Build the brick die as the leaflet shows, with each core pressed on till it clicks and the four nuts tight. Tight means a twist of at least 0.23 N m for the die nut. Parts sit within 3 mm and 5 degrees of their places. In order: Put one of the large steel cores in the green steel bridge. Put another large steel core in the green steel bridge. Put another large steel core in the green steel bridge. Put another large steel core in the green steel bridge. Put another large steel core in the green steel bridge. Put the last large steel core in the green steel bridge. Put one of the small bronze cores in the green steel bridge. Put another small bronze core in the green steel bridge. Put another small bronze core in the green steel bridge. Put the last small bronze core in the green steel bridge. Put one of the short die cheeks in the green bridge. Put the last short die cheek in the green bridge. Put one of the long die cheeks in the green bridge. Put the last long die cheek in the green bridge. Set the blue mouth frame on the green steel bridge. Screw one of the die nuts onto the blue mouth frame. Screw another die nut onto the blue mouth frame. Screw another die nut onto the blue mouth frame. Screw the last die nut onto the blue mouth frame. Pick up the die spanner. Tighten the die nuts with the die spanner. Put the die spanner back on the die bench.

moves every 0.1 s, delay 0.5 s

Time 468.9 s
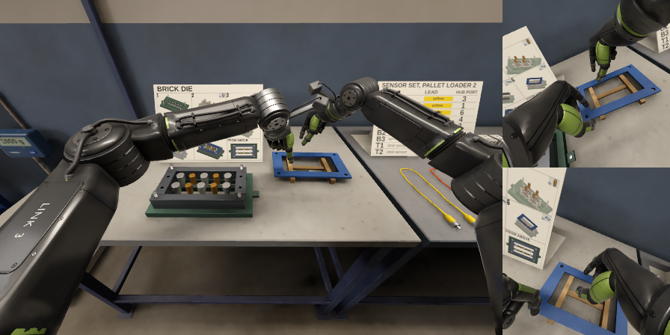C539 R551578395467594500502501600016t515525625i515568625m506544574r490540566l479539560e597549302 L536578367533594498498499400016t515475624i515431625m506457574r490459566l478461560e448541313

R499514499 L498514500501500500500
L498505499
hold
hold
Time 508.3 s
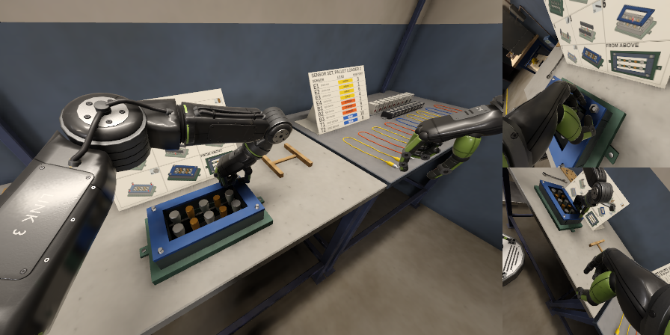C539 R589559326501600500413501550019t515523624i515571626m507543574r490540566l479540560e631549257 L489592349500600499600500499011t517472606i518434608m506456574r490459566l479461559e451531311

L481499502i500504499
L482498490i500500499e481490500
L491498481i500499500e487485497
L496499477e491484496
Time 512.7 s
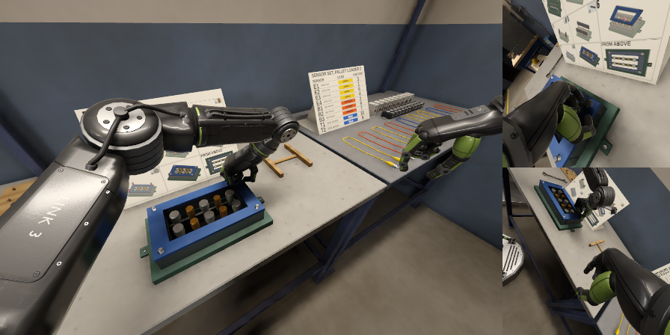C539 R589559326500600500413501550019t515523624i515571626m507543574r490540566l479540560e631549257 L491593352499600498600501500013t518471606i517431609m506456574r490459566l479461559e455534311

L490498481i500500501e486484497
L495498478e491484496
L498499477e493490497
L505499484t494496498
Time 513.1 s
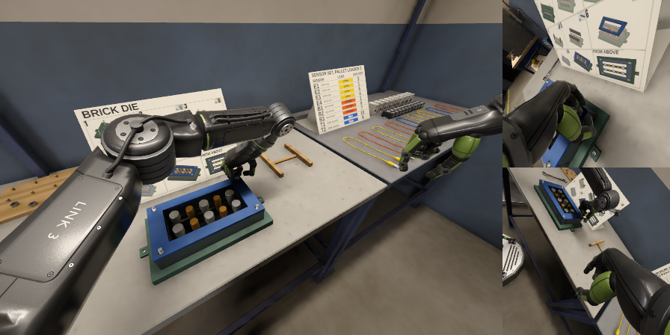C539 R589560326500600499413500550019t515523624i515571626m507543574r490540566l479540560e631549256 L487593357500600499600500499011t518472606i518435607m506456574r490459566l479461559e453537311

L515499495t497498499e515507501
L515500508t499500500e520514503
L508500518e517514502
L504500521t501501501e516513501
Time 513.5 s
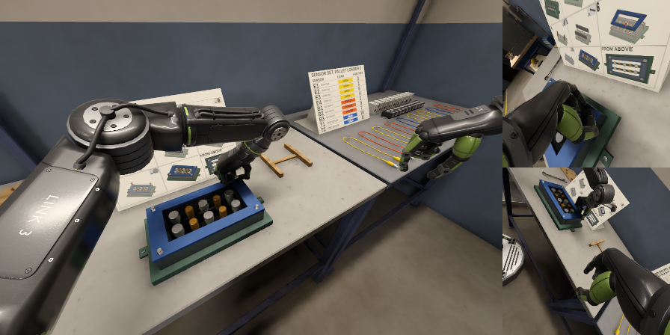C539 R589559326500600500413500550019t515523624i515571626m507543574r490540566l479540560e630549256 L485593349499600499600501499012t519473607i518435608m506456574r490459566l479461559e447531310

L501499520t501500500e515508500
L492500512i501506498
L481499502
L482498490i500500499e479491500
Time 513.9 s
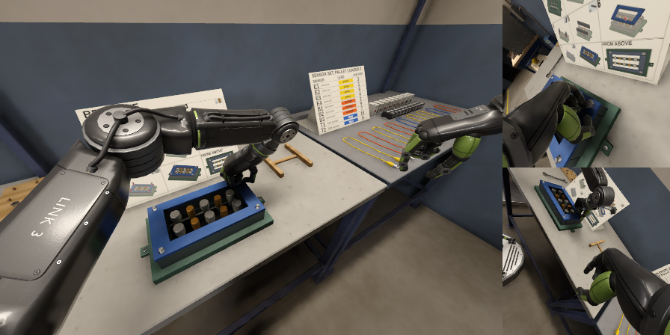C539 R589559326500600500413501550019t515523624i515571626m507543574r490540566l479540560e631549257 L491593352499600498600501500013t516471606i517431609m506456574r490459566l479461559e454535311

L490498481i500499500e486486498
L496499477e491484496
L497500477t497498499e492488497
L505499485t495497498e503498499
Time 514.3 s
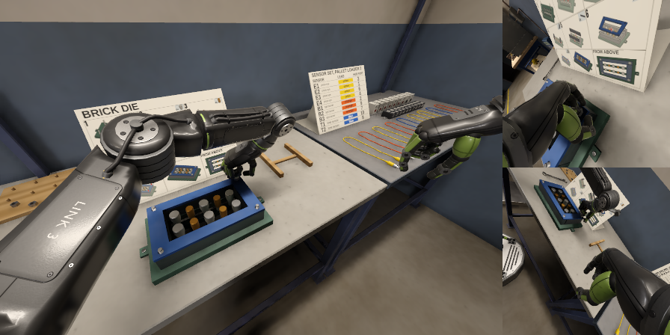C539 R589559326500600500413500550019t515523624i515571626m507543574r490540566l479540560e631549257 L488593357500600499600500499011t517472606i518435608m506456574r490459566l479461559e453537311

L516499496e516508501
L515500508t500499500e519516503
L508500517t501500500e516515502
L503500520e516511501
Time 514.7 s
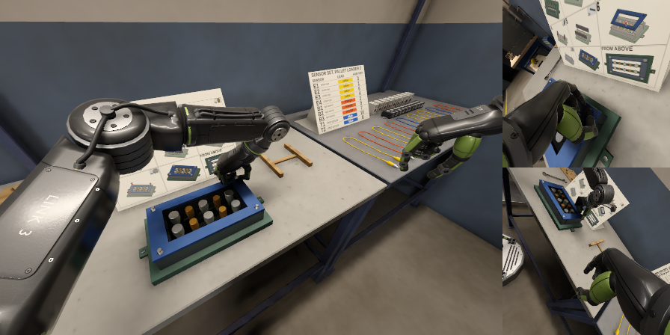C539 R589559326500600500413500550019t515523624i515571626m507543574r490540566l479540560e630549256 L485593349499600499600501499012t518473607i518434608m506456574r490459566l479461559e447531310

L501499520
L492500513i501506498
L482500502i500504499
L482498490i500501500e480490500
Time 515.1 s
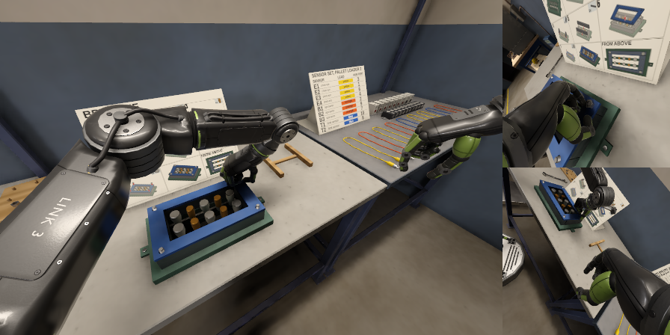C539 R589559326500600500413501550019t515523624i515571626m507543574r490540566l479540560e631549257 L491593352499600498600501500012t517471606i517431608m506456574r490459566l479461559e454535311

L490498482e486484497
L496499478e491484496
L498499476e493489497
L505500483t494497499
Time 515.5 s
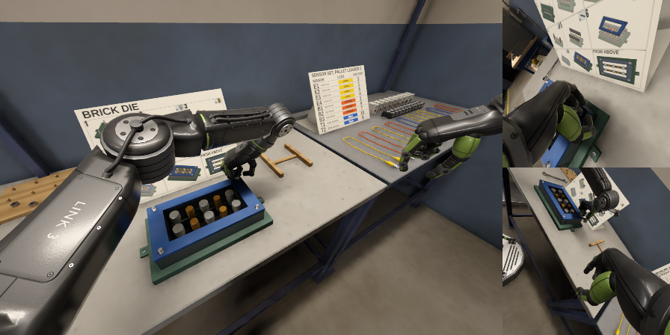C539 R589560326500600499413500550019t515523624i515571626m507543574r490540566l479540560e631549257 L488593357500600499600500499011t518472606i518435607m506456574r490459566l479461559e453537311

L515499495t497498499e515508501
L515499508t499500500e519515503
L508500517e516517503
L503500521t501501500
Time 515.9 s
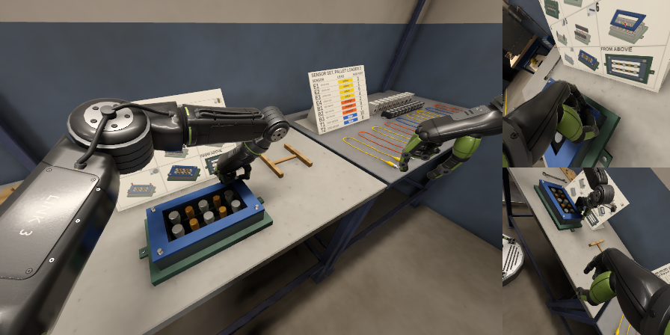C539 R589560326500600500413500550019t515523624i515571626m507543574r490540566l479540560e630549256 L486593349499600499600501499012t519473607i518435608m506456574r490459566l479461559e448530310

L501500521t501500500
L492501513
L482500502i500503499
L482498490i500501500e479490500
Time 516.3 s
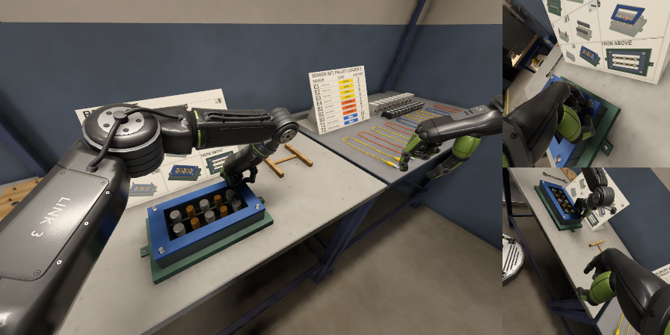C539 R589559326500600500413500550019t515523624i515571626m507543574r490540566l479540560e631549257 L491593352499600498600501500012t517471606i517432608m506456574r490459566l479461559e454535311

L490498481e484489499
L496499475t496497499i500499500e488493499
L498499475t494495497e492496499
L500499485t490493495
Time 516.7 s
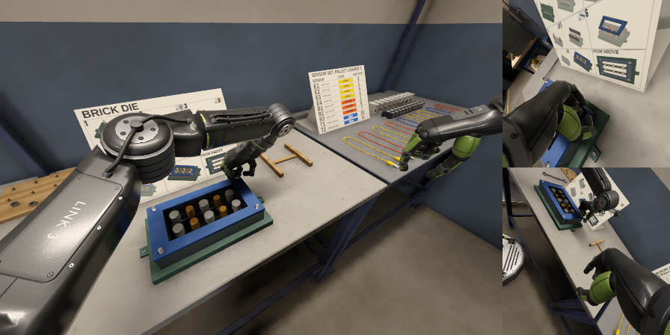C539 R589559326500600499413500550019t515523624i515571626m507543574r490540566l479540560e631549257 L488593357500600499600500499011t517472606i518435608m506456574r490459566l479461559e453537311

L501500497t488490494
L501499504t487489493i500501500
L499499506t489492495e508509502
L498499504t494491496i500503499m500500499r500500499l500500499e504507501
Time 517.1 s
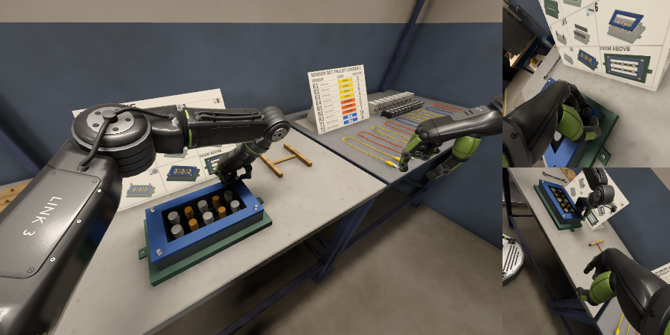C539 R589560326500600499413500550019t515523624i515571626m507543574r490540566l479540560e630549256 L487593350500600500600500499018t527479610i518434608m506456574r490459566l479461559e447533310

Lt499489495i501506498m500500497r500500497l500500497
Lt500487495i501508497l501500497
L496498499m500500497r500500497
Lt500489495i501506498m500500497r500500497l501499497
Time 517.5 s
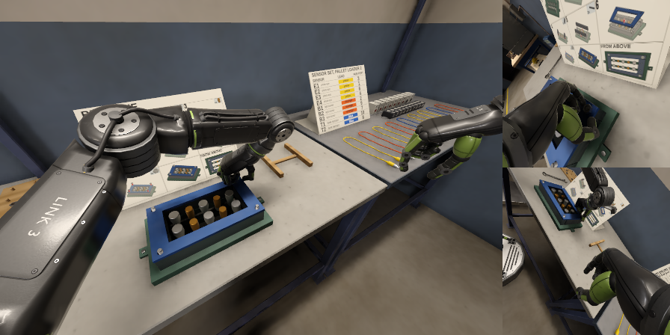C539 R589559326500600500413500550019t515523624i515571626m507543574r490540566l479540560e631549256 L489593352500600499600500499016t519477608i518435607m506456574r490459566l479461559e451535311

L497498494t500489495i501505498m500500497
L498498488t500490496i501504499m500500497r500500497l500500498e498494499
L501498486t498492496i500503499m500500497r500500497l500500498e501495499
L505498488t494493497i500501500m500500497e505501500
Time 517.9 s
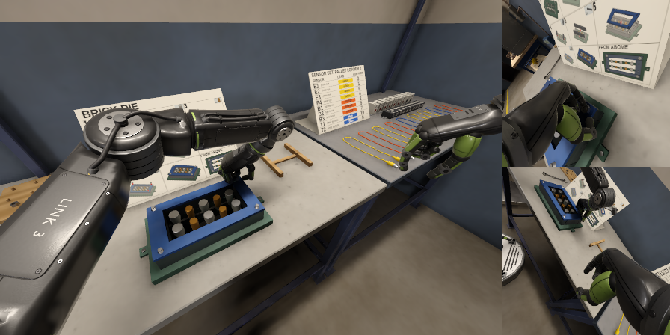C539 R589559326500600500413500550019t515523624i515571626m507543574r490540566l479540560e631549257 L489593353500600499600500499015t518476608i518436607m506456571r490459563l479461557e451535311

L505498498t495496498i499497501m500500506r500500505l500500504
L505498508t492497498i499496501m500501508
L503499509t493498498m500500506r500500505
Lm500499503l500500502
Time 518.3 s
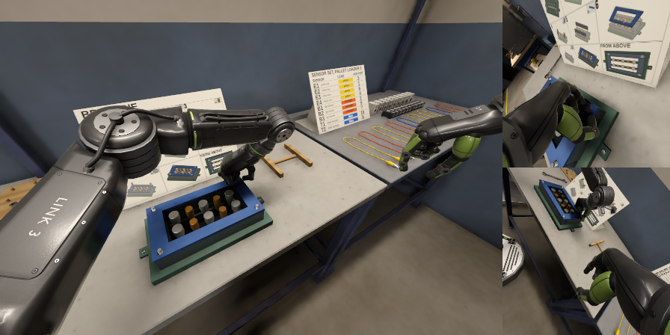C539 R589560326500600499413501550019t515523624i515571626m507543574r490540566l479540560e631549256 L489593350500600500600500500013t525475608i518437607m506456567r490460559l479461554e451534310

Lt499501500i501504499r500500502l500500502
Li501505499m500500501
L501500500i501506499
hold
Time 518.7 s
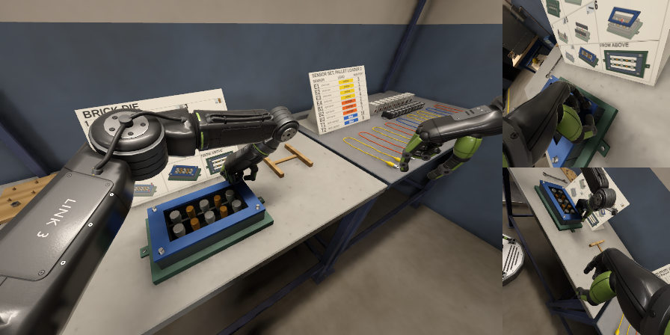C538 R590559326500600500413500550019t515523624i515571626m507543574r490540566l479540560e631549257 L491593353500600499600500500012t518471606i517430609m506457573r490460564l479461557e455536312

L500499499500500500500i501507498
Li501507498
Li501508497
hold
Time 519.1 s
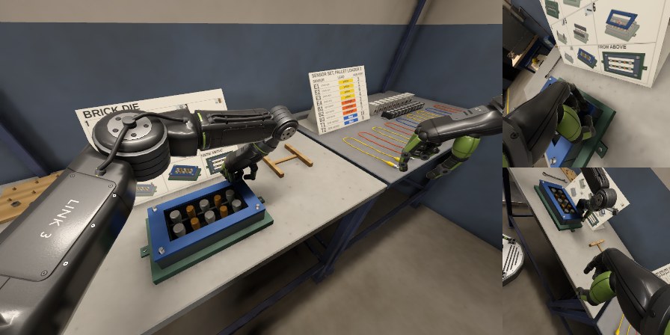C539 R590559326500600500413501550019t515523624i515571626m507543574r490540566l479540560e631549257 L491593353499600499600501500013t517472606i517430609m506456574r490460566l479461559e455536311

L501499499i501508497
L502499502
L505499511500501499500i501508497
L504500515
L494501510e499508502
L483500499i500501499e482502503
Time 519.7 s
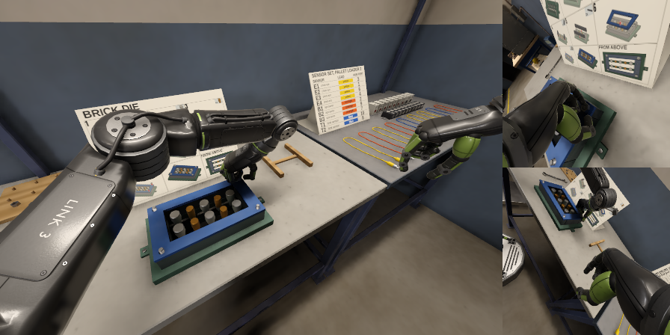C539 R590559326500600500413501550019t515523624i515571626m507543574r490540566l479540560e631549257 L491593353499600499600501500012t517472606i517432608m506457574r490460566l479461559e454536311

L483498488501500500500i499496501
L491498480i499495502
L499499477e491492498
L502500478t496498500
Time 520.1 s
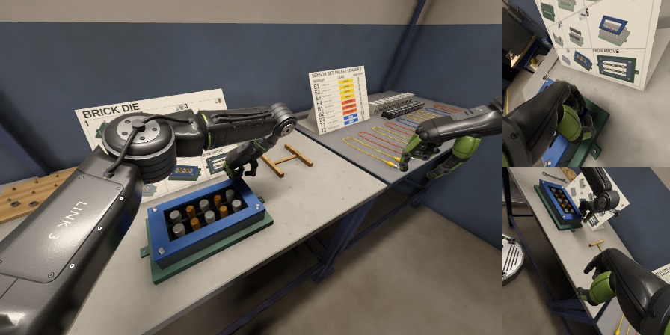C539 R590560326500600500413500550019t515523624i515571626m507543574r490540566l479540560e631549257 L490593358500600498600500499009t517472606i518439606m506457574r490460566l479461559e456538311

L504499490t496497499
L506499504t499499500
L504500511
L501500511
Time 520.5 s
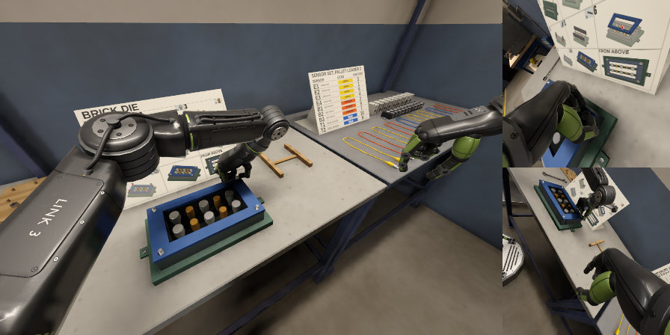C539 R589560326500600499413501550019t515523624i515571626m507543574r490540566l479540560e631549256 L487593351500600500600500499013t521474607i517435608m506457574r490460566l479461559e448535311

L500499506
hold
hold
hold
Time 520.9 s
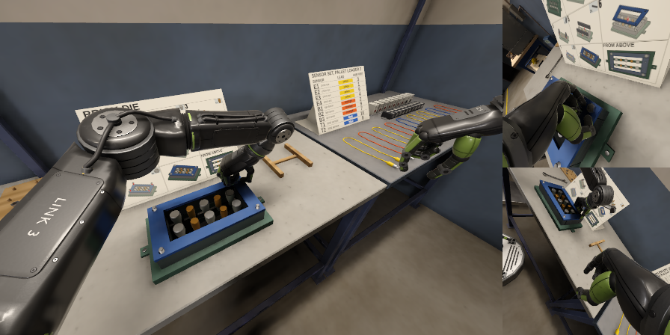C539 R589559326500600500413501550019t515523624i515571626m507543574r490540566l479540560e631549257 L489593352500600499600500499011t517471606i517435608m506457574r490460566l479461559e451536312

L498499499t500495500i500505500
L498499499500502500500
L498499499500510500500i501505500e496491498
L499499499500521500500t500499500i500500499
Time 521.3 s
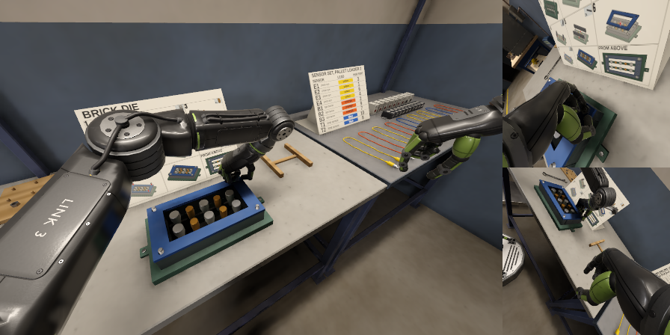C539 R589559326500600500413501550019t515523624i515571626m507543574r490540566l479540560e631549257 L489593353500600499600500499011t517471606i517435608m506457574r490460566l479461559e452536312

L499499500500536499500t501498498i501505497m500500499r500500499l500500499
L498499500500549499500t501493496i502510495m500500497r500500497l500500497
L498499500500555500500t502489494i503514493l501500497e459486493
L499498500500555500500t501489494m500500497r500500497
L499498500500555500500t501487494i502513494m500500497r500500497l501499498
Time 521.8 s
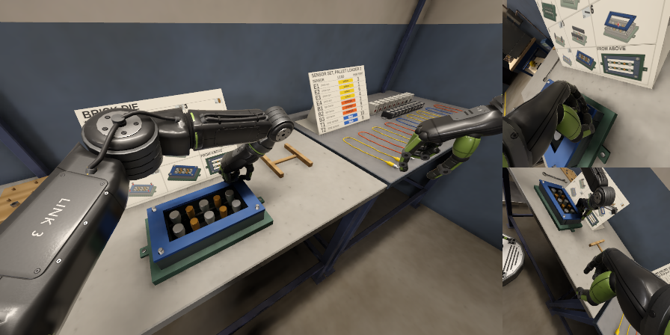C539 R589560326500600500413500550019t515523624i515571626m507543574r490540566l479540560e631549257 L489593353500600499599500488005t517467607i518438608m506457574r490460566l479461559e449533311

L500499500500555499500t501487493m500500497l500500498e452503488
L500499500500554499500i501513493m500500497r500500497l500500498
L500499499500553500500m500500497r500500497l500500498
L500499499500548500500e469513490
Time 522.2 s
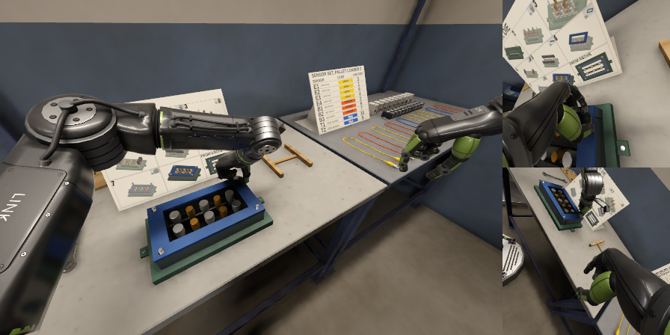C539 R589559326500600500413501550019t515523624i515571626m507543574r490540566l479540560e631549257 L488593353500600499565499424004t518467606i519439607m506457571r490460563l479461557e432528308

L500499499500544499500m500500497r500499497l500499498
L500499500500535499500
L500499500501519499500
L500499499501506500500m500499498r499499499l500499499
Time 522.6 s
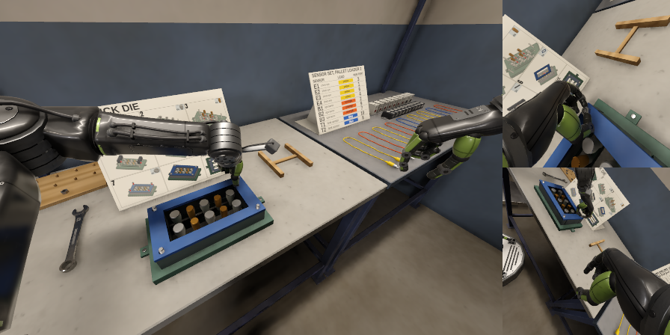C539 R590559326500600500413500550019t515523624i515571626m507543574r490540566l479540560e631549257 L489593354500600499489499401004t517467606i519440608m506457568r490460560l479460554e412532303

hold
hold
Lt501491496i502509496
Lt500498499i500502499m500500501
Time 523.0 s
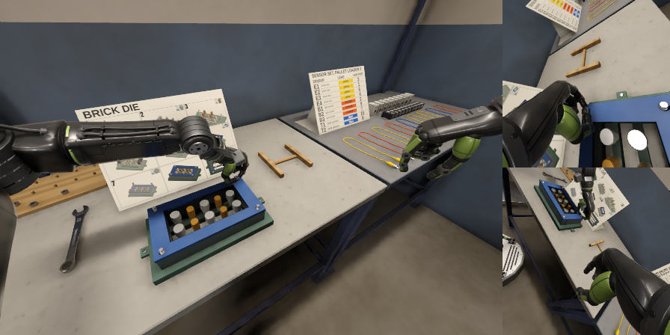C539 R590560326500600500413501550019t515523624i515571626m507543574r490540566l479540560e632549257 L489594354500600499435499424004t518468606i518440608m506457564r491459557l479459552e405537301

Lt500502500i500499500
Lt500504502i499496500
L499499499t500506501i500494500m500501501r500501501l500501501
Lt499505501i499494500m500501505r500500503l500500503
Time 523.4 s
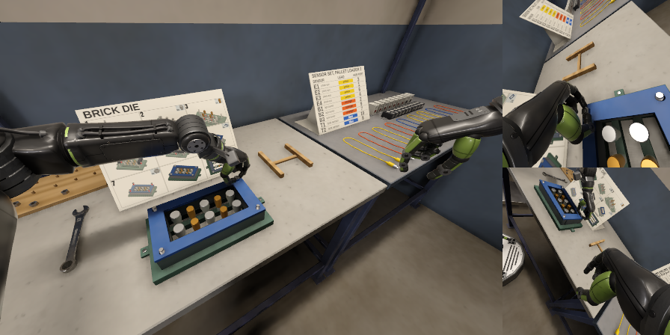C539 R590560326500600500413501550019t515523624i515571626m507543574r490540566l479540560e632549257 L489593354500600499434499425005t518468606i518440608m506456563r490458556l478458551e405537301

Lt499504500i499497500m500501507r500501504l500501504
Lt499502499i500499500m500500506r500501507l501503504
L499498499t499501498m500500505l501502504
L499495499t500499499m500500504r500500504l501501504
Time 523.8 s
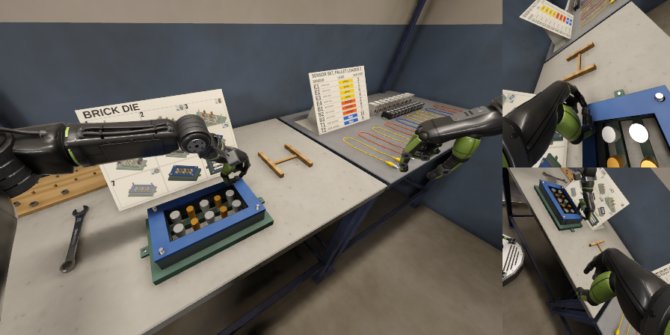C539 R590560326500600500413500550019t515523624i515571626m507543574r490540566l479540560e631549257 L489593354500600499434499425010t518471608i518436608m506456564r490458557l478459551e405537301

L499488499t500498500r500500502
L499479499
L499468499500498500500r500500501e503483496
L499451499500494500500e505475494
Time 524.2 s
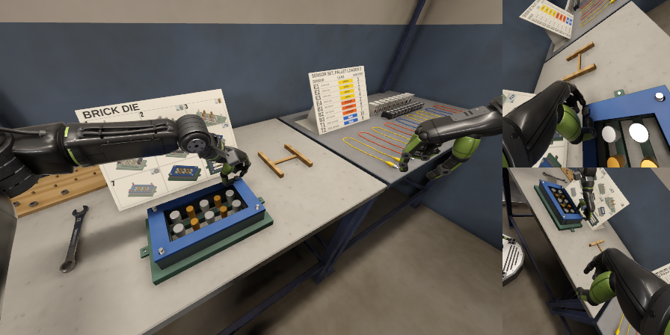C539 R590560326500600500413501550019t515523624i515571626m507543574r490540566l479540560e631549257 L489593354500600499434499425015t517475607i517433608m506457571r490460563l479461557e405537301

L494440496499490500500e503471490
L481440491499489500500e493472483
L465449484500489500500e480479475
L450470478500489500500e466492469
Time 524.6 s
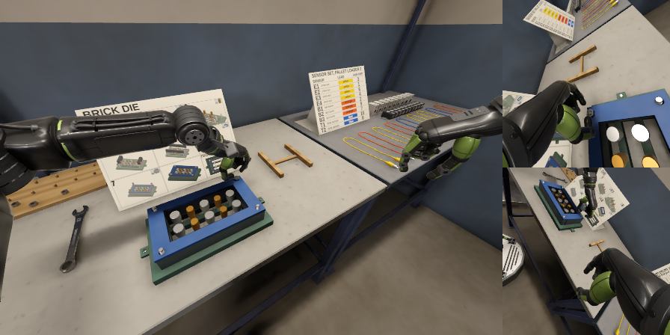C539 R590560326500600500413501550019t515523624i515571626m507543574r490540566l479540560e631549257 L489585354500600499435499424013t517473607i518433608m506457574r490460566l479461559e405533300

L440487474500488500500e458504464
L437496473500488500500e457511460
L437500473500489500500e460516458
L436500472499489500500e463520456
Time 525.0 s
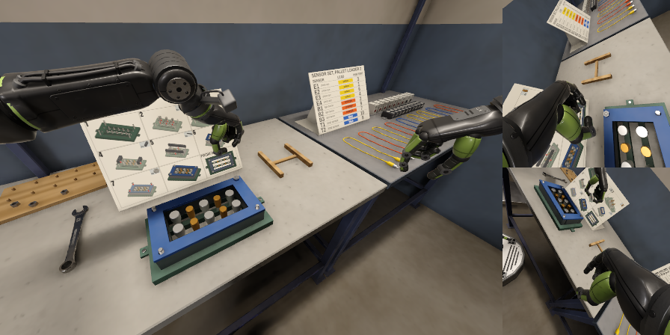C539 R590560326500600500413500550019t515523624i515571626m507543574r490540566l479540560e631549257 L481560350500600499447499415013t517473607i518433608m506457574r490460566l479461559e401522292

L436500472499489501500e467523455
L436501474499489501500
L434501479499488501500
L432501488499488500500
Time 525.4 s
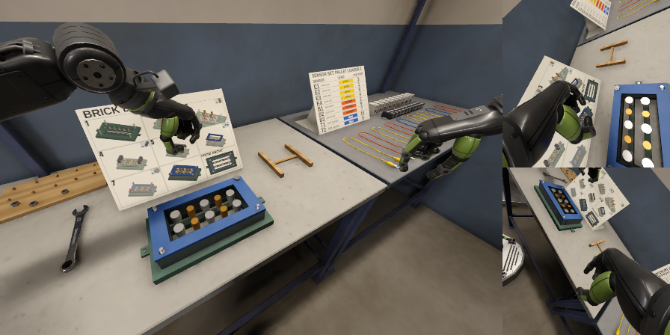C539 R590559326500600500413501550019t515523624i515571626m507543574r490540566l479540560e632549257 L455557339501600500463500407013t517473607i518433608m506457574r490460566l479461559e383526275

L432501499499489500500
L433501511499489501500
L435501520499489501500
L436500525500488501500
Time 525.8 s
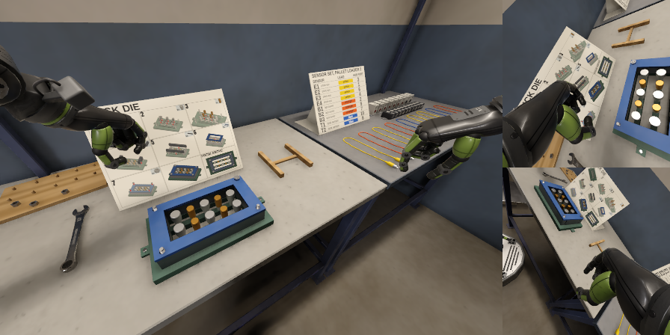C538 R590559326500600500413500550019t515523624i515571626m507543574r490540566l479540560e632549257 L427557329501600500480500402013t517473607i518433608m506457574r490460566l479461559e371537256

L436500526500488502500e502494506
L437500526500488502500e503491509
L437501526501488501500e504492514
L436505527501488501500e506491519
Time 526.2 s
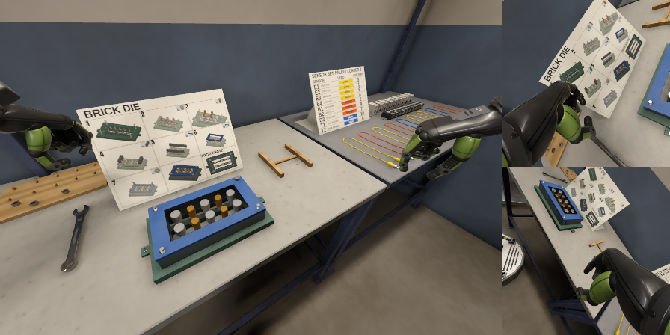C538 R590559326500600500413501550019t515523624i515571626m507543574r490540566l479540560e632549257 L398557332502600499497499400013t517473607i518433608m506457574r490460566l479461559e368545248

L441513525500489502500e507492520
L452531520500488502500
L466549514501488502500
L481561507501488502500
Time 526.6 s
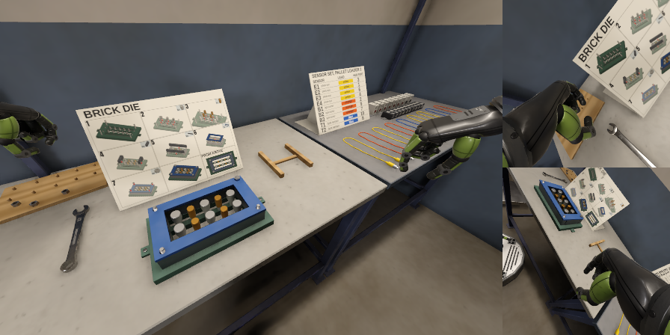C538 R590559326500600500413501550019t515523624i515571626m507543574r490540566l479540560e632549257 L371557343502600499515499401013t517473607i518433608m506457574r490460566l479461559e369542252

L494564502501489501500
L500560500501490501500
L501551500501492501500
L501536500
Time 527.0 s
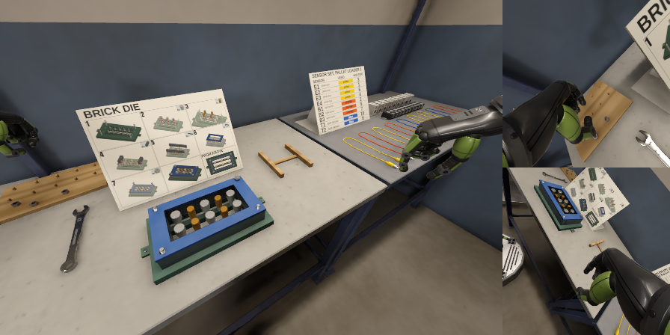C539 R590560326501600500413501550019t515523624i515571626m507543574r490540566l479540560e632549257 L350570352501600499532498405013t517473607i518433608m506457574r490460566l479461559e371542258

L501523499500499500500e500502501
L500510499e500499502
Le501497500
hold
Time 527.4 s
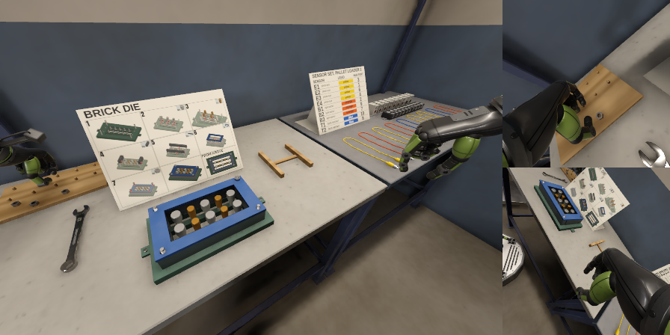C539 R590559326501600500413501550019t515523624i515571626m507543574r490540566l479540560e632549257 L348596353501600499546499411013t517473607i518433608m506457574r490460566l479461559e369549256

hold
hold
L500504499500501500500t500501500i499499500
L500509499500502501500
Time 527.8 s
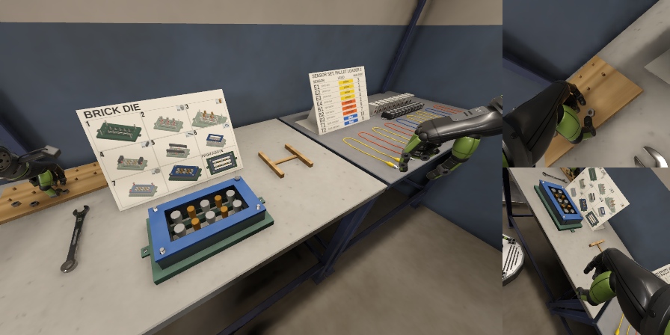C539 R590559326501600500413501550019t515523624i515571626m507543574r490540566l479540560e632549257 L348603353501600499547499412013t517473607i518433608m506457574r490460566l479461559e370549256

L500510499
L501508500
L501506500
L500503499
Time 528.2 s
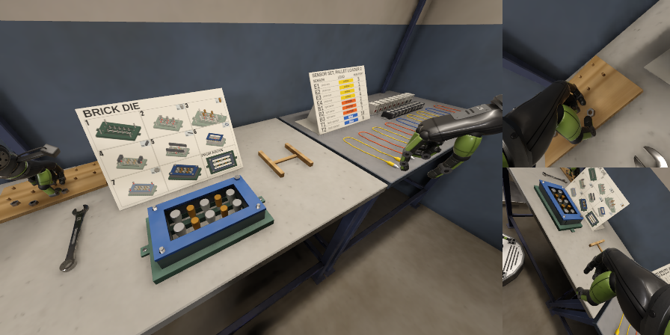C539 R590559326500600500413501550019t515523624i515571626m507543574r490540566l479540560e632549257 L348603353501600499546499411013t517473607i517433608m506457574r490460566l479461559e369549256

L500501499
hold
hold
Lt501495500i501505500
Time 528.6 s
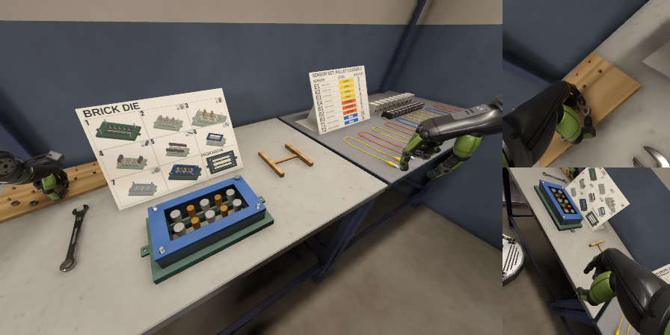C539 R590559326501600500413501550019t515523624i515571626m507543574r490540566l479540560e632549257 L348607353500600500545500411014t517474607i517432608m506457574r490460566l479461559e369550256

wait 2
Li500504501
Li500504501
Lt500498500i500504500
Lt500501499i500501499
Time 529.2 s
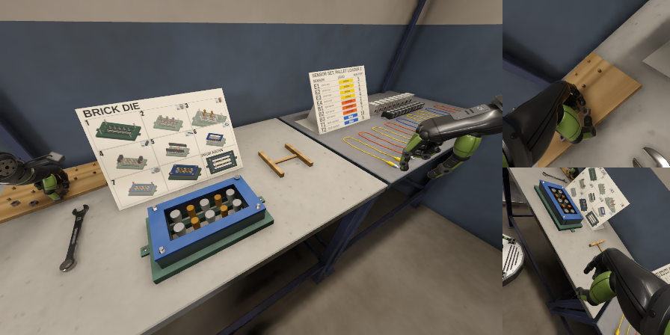C539 R590559326500600500413501550019t515523624i515571626m507543574r490540566l479540560e632549257 L348607353500600500545500411009t518470606i518436607m506457574r490460566l479461559e369550256

Lt500497498i501504498m500500498r500500498l500499499
Lt500493496i501507496m500500497r500500497l501500497
Lt501492497m500500497l501500497
L500499499t501491497i502509497m500500497r500500497l501500497
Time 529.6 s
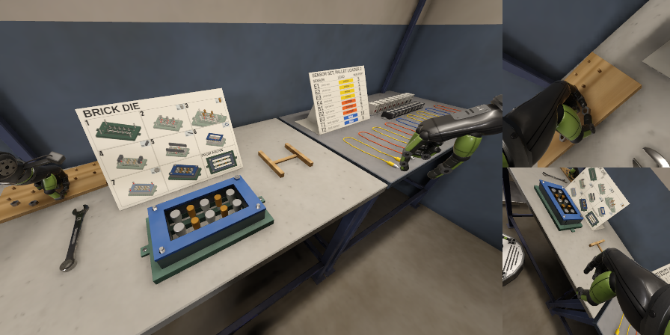C539 R590559326500600500413501550019t515523624i515571626m507543574r490540566l479540560e632549257 L348607353500600500545500411006t518469607i518439608m506457574r490460566l479461559e369550256

L500496499m500500497r500500497
L500488499m500500497l500500498
L501477499t501491496m500500497r500500497l500500498
L501463499500498500500
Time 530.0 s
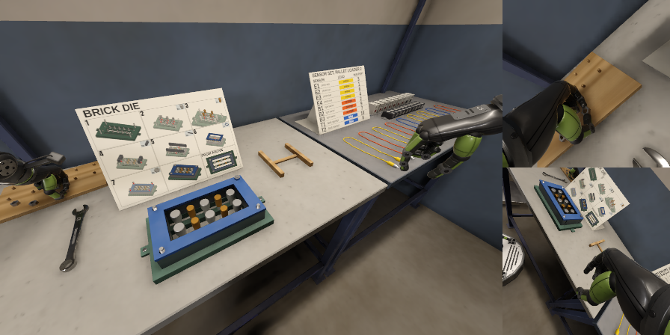C539 R590559326500600500413501550019t515523624i515571626m507543574r490540566l479540560e632549257 L348607353500600500545500411005t518468606i518440607m506457571r490460563l479461557e369550256

L502446499500496500500i501509495m500500497r500499497l500499498
L510439496500495499500
L523441491500494500500
L538455485500494500500m500499498r500499499l500499499
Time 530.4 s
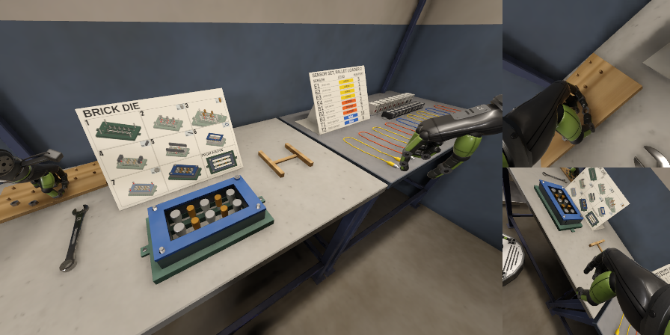C539 R590559326501600500413501550019t515523624i515571626m507543574r490540566l479540560e632549257 L348602353500600499545499411004t518468606i519440608m506457568r490460560l479461554e370549255

L553474478500494500500
L561489474500494500500
L563497474499494500500m500499499r499499499l500499499e499497494
L563499475499495499500
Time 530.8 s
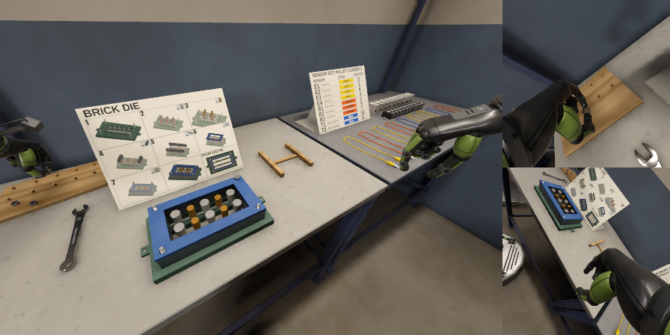C539 R590559326501600500413501550019t515523624i515571626m507543574r490540566l479540560e632549257 L353578351500600500551500414004t518468607i519440608m506457565r490459558l479460552e370545255

L565500475499495499500
L565500474499494499500
L565500474499494499500
L565500476499494499500e513476527
